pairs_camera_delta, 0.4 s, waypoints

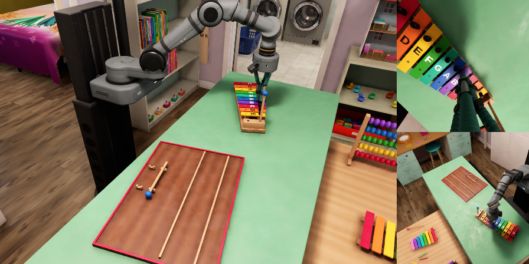R 271 -150 1247, -1 82 58, 100 6 -7, 2. Base. Camera 665, 2 -81 -58

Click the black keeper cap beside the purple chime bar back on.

position x=+0 y=+2 z=+1 rotation rx=-0.1 ry=-0.2 rz=+0.3 grip=-2 | base forward=+0 left=+0 turn_left=+0.0
